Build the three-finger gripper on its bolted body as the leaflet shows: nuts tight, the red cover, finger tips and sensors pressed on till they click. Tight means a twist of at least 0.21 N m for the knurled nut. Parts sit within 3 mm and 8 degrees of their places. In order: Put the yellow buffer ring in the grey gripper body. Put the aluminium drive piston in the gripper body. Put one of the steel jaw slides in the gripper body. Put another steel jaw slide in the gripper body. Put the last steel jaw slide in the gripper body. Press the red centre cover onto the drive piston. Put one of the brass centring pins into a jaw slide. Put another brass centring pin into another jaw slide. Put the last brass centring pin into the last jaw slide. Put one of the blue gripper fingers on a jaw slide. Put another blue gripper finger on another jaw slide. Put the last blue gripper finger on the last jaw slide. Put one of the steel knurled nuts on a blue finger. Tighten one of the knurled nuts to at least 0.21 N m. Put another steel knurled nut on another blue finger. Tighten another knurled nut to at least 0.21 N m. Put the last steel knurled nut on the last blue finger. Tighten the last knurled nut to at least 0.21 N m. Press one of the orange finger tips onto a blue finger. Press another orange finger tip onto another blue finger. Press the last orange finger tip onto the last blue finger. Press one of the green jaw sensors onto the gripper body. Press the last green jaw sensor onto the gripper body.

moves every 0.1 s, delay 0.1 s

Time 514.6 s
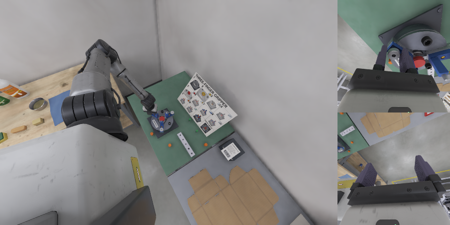C565 R573556155500600500536500407094e517514096 L465701340499600500600501502032e420591365 E570566

L500500500501447500500
L500500499500451499500
L500500500500470499500e500500500
L500500500500490500500
hold
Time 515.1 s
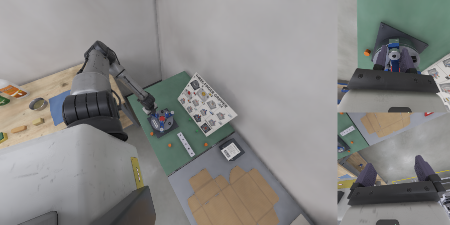C565 R573556155500600500536500407094e517514096 L465701340500600500570500571032e418592364 E570566

hold
hold
hold
L500500500500500500480
hold
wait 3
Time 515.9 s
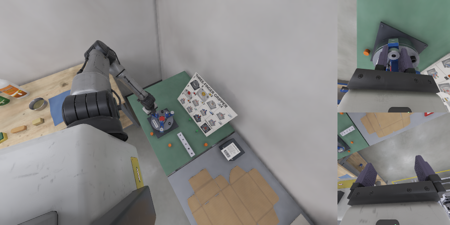C565 R573556155500600500536500407094e517514096 L465701340500600500570500571027e418592364 E570566

hold
L500500500500512500500
L500500500500533500500
L500500500500548500500
L500500500500552500500
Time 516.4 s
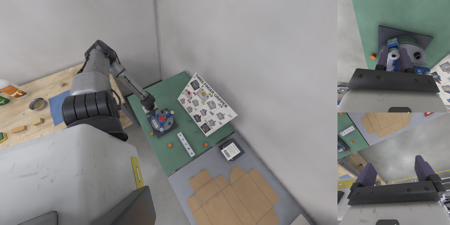C565 R573556155500600500536500407094e517514096 L465701340500600500594500535026e419592364 E570566

L500500500500553500500
L500500500500553500500
L500500500500553500500
L500500500500553501500
L500500500500552501500
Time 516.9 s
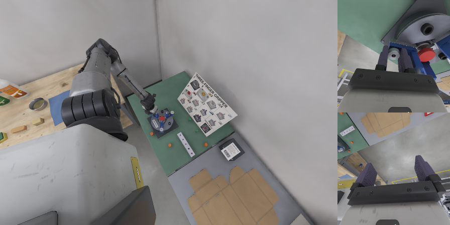C565 R573556155500600500536500407094e517514096 L465701340500600500579500439026e421591365 E570566

L500500500500552500500
L500500500500553500500
L500500500500553501500
L500500500500553501500
L500500500500553500500
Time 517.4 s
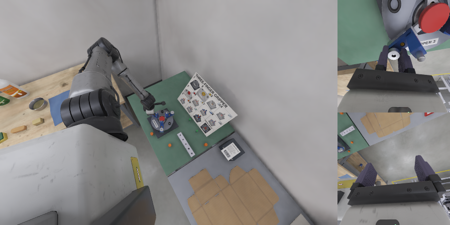C565 R573556155500600500536500407094e517514096 L465701340500600500491500400026e422590366 E570566

L500500500500553500500
L500500500500552500500
L500500500500552500500
L500500500500553500500
L500500500500553500500
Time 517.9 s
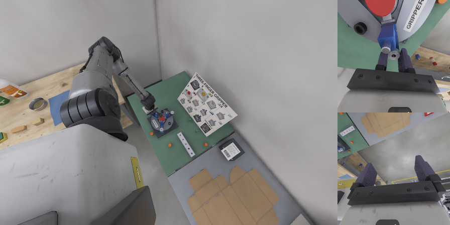C565 R573556155500600500536500407094e517514096 L465701340500600500411500454026e424589367 E570566

L500500500500553500500e506498502
L500500500500553500500
L500500500500553500500
L500500500500552500500
L500500500500552501500
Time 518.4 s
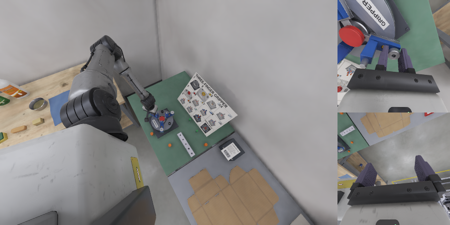C565 R573556155500600500536500407094e517514096 L465701340500600500414500550026e426589368 E570566

L500500500500553501500
L500500500500553500500
L500500500500553500500
L500500500500553501500
L500500500500552500500
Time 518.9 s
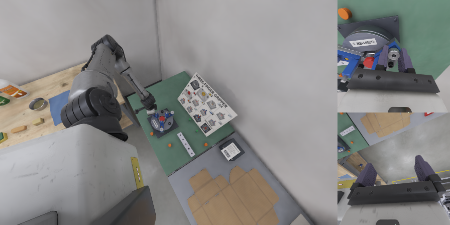C565 R573556155500600500536500407094e517514096 L465701340500600500487500599026e427588368 E570566

L500500500500552500500
L500500500500541500500
L500500500500520500500
hold
hold
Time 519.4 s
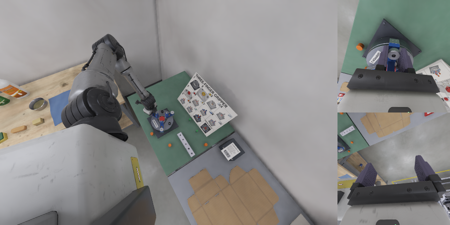C565 R573556155500600500536500407094e517514096 L465701340500600500552500586026e428588368 E570566

L500500499500500500510
L500500499500500500506
hold
L500500500
L500500501500496500500
L500500501500477500500
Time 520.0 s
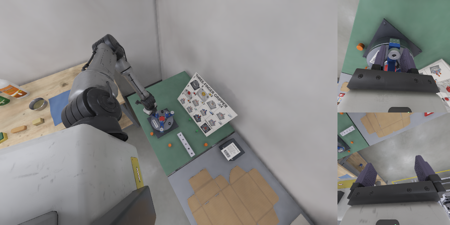C565 R573556155500600500536500407094e517514096 L465701340500600500551500586034e428588368 E570566

L500500500500458500500
L500500500500449500500
L500500500500447500500
L500500500500447500500
L500500500501447500500
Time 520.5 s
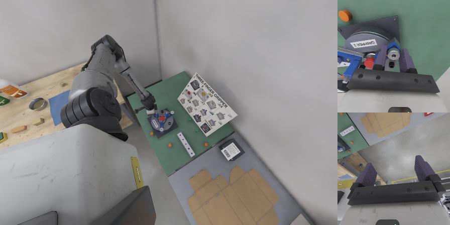C565 R573556155500600500536500407094e517514096 L465701340500600500461500592032e427588368 E570566

L500500500501447500500
L500500499500447500500
L500500500500447500500
L500500500500448500500
L500500500500448500500e500500500
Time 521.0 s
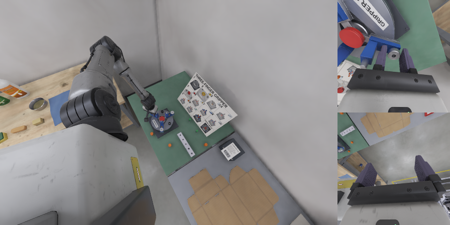C565 R573556155500600500536500407094e517514096 L465701340500600500401500516032e425589367 E570566

L500500500500447500500
L500500500500447500500
L499500500500447500500
L500500500501447500500
L500500500501447500500
